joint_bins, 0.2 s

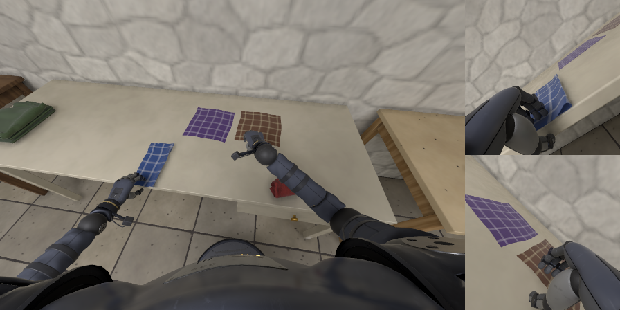R joints 19 25 -40 106 -6 -60 45, 574 -118 878, 34 3 -94, 94 8 34, 40, tips 15 19 125, 21 74 126, 4 74 125, -13 74 121, -28 77 109. L joints -26 52 -7 98 35 6 11, 448 378 801, 52 -13 -84, -82 20 -54, 32, tips 15 -24 125, 21 -70 126, 4 -72 126, -12 -69 122, -28 -72 109. Torso joints 753. Base. Head -5 55. Camera 122 -6 1454, 57 -5 -82, -9 -100 0

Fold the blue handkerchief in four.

128 128 128 128 128 128 128 106 128 128 128 128 128 128 128 128 128 128 128 128 128 128 128 125 125 128 124 126 143 127 69 128 125 128 128 129 127 128 128 128 128 131 128 128 131 128 128 128 128 128 128 128
